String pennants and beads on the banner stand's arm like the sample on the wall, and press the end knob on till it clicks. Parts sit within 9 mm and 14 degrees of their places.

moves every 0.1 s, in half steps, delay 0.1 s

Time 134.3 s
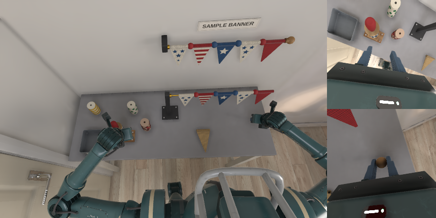C565 R619742340500594535599505485028e665689262 L448692308493593535598499520052e405675240

R509450483497502535500
R511450484498502537500
R514450489499502538500
R517450489498502540500
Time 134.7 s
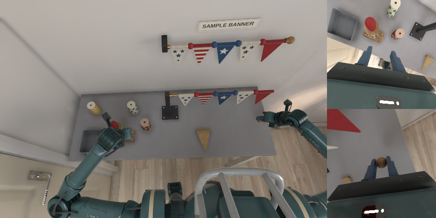C565 R621731337476591534594531483028e669683253 L448692308494593535598499520052e405675240

R518448491498502540500
R518450494499502538500
R520450497499502538500
R523450500498502540500
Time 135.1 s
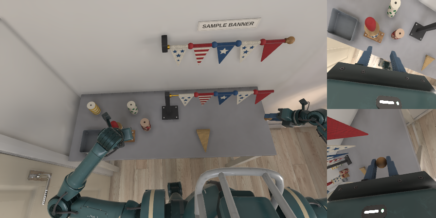C565 R625720336451581533580556481028e672677245 L448692308493593535598499520052e405675240

R522452503498500540500
R520452507499500538500
R521452511498502537500
R522454516496502538500
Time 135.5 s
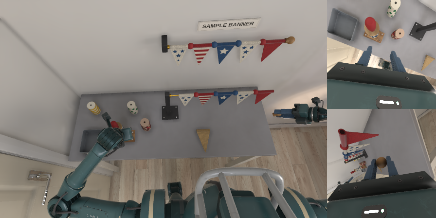C565 R630709337430564532560577479028e673676244 L448692308493593535598499520052e405675240

R520458523498502540500
R516460531499502538500
R511464537499502538500
R507472542498502540500
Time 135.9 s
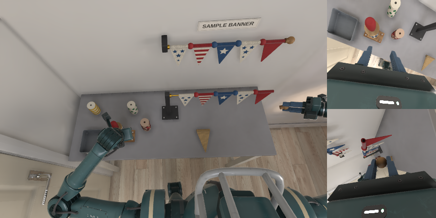C565 R634699342415541532535591477028e671680249 L448692308493593535598499520052e405675240

R501480547496502538500
R495486549498502537500
R493492543499502531500
R494496532500502523500
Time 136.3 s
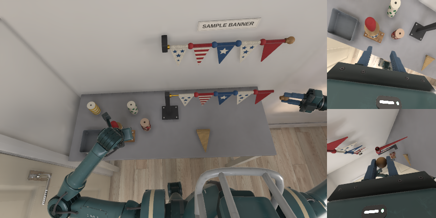C565 R634695352407516532508596474028e666688261 L448692308493593535598499520052e405675240

R496496518
R498498504500500503500
R500500500
hold
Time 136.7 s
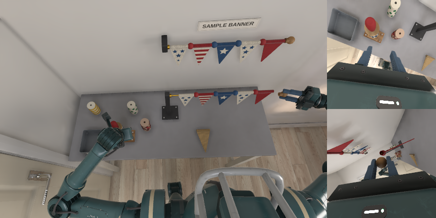C565 R634694356406509533500597474028e662690266 L448692308493593535598499520052e405675240

R500502503
R494504512
R487508525
R479508529
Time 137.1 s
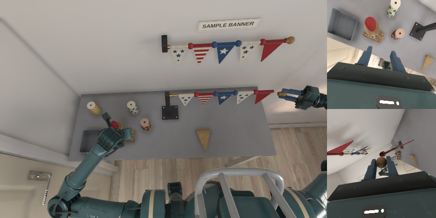C565 R633695357406509533500596474028e662691267 L448692308493593535598499520052e405675240

R474506522
R471502512500502500500
R471502505
R473500501
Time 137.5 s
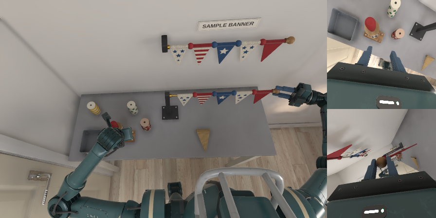C565 R627696361406509533500596474028e659692271 L448692308493593535598499520052e405675240

R474500499
R479500499e505498496
R480500500e505494496
R480500500
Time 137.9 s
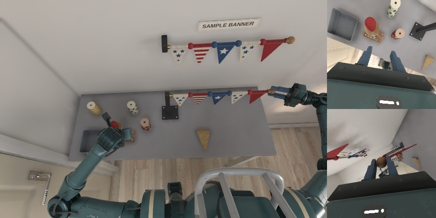C565 R622696361406509534500596474028e660692269 L448692308493593535598499520052e405675240

R474500499
R470500500
R467500500
R466500501
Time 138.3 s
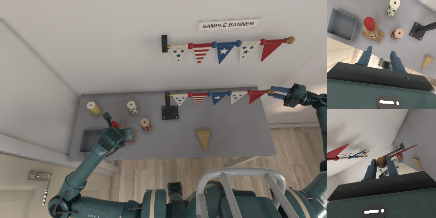C565 R622696361407509535500596474028e661692268 L449691308493593535598500520052e405675240

hold
R467500500
hold
R470500500
R477500500
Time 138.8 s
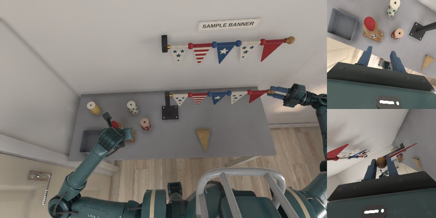C565 R621696361407509535500596474028e661692267 L448691308493593535598500520052e405675240

R487500500
R496500501
R501500502
R503500500
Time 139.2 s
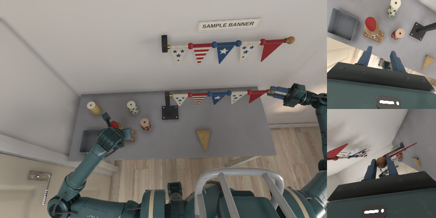C565 R621696361406509533500596474028e661692268 L447692308493593535598499520052e405675240

hold
hold
R503500500500500500540
R504500502500500500540
R504500502500500500540
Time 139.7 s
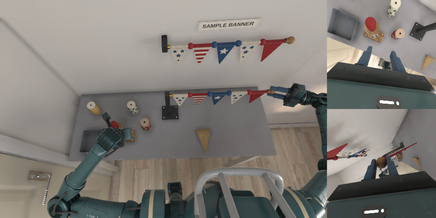C565 R622696361406509533500596474033e660692269 L448692308493593535598499520052e405675240

R500500500500498500532
hold
hold
hold
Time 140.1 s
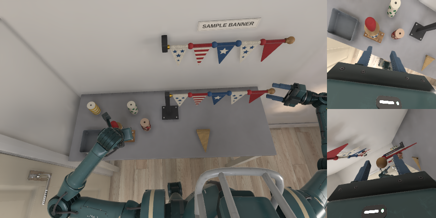C565 R622696361406509532500596474070e660692270 L448692308493593535598499520052e405675240

hold
R502500499
R506500495
R517496487500502497500
R531492474503502490500
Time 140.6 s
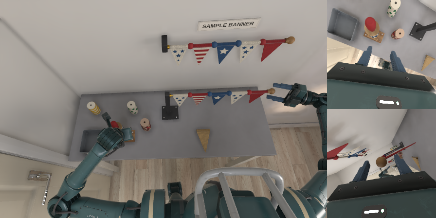C565 R623696361406509533500596474070e660692269 L448692308493593535598499520052e405675240

R538490458505500484500
R540488444507500477500
R537488436508500471500
R529488433510500470500
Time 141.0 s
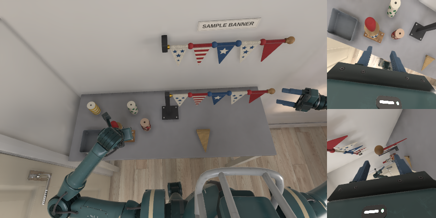C565 R631694351408521534514597478070e666687260 L448692308493593535598499520052e405675240

R522488430508500468500
R516490429508500468500
R512494433508500471500
R506496445506500478500
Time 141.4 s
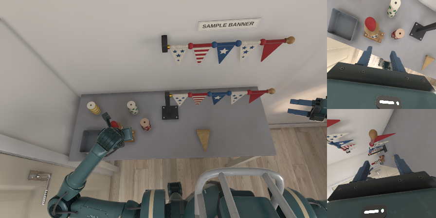C565 R636692336416539537536592485070e673675243 L448692308493593535598499520052e405675240

R503498465503500485500
R501500484
hold
hold
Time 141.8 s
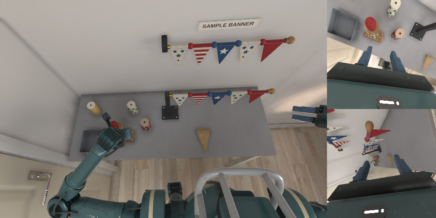C565 R637691329420546538545589487070e674666233 L448692308493593535598499520052e405675240

hold
hold
hold
hold
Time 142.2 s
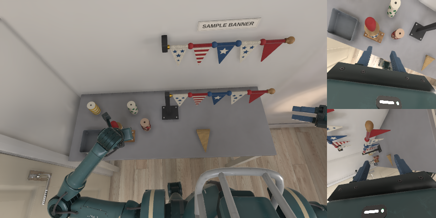C565 R637691329420546538545589487070e674667233 L448692308493593535598499520052e405675240

hold
hold
hold
hold
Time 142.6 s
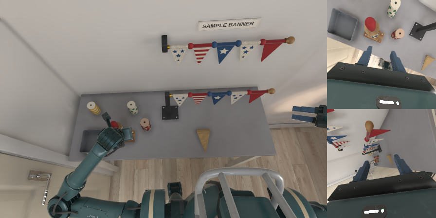C565 R637691329420546538545589487070e674667233 L448692308493593535598499520052e405675240

done
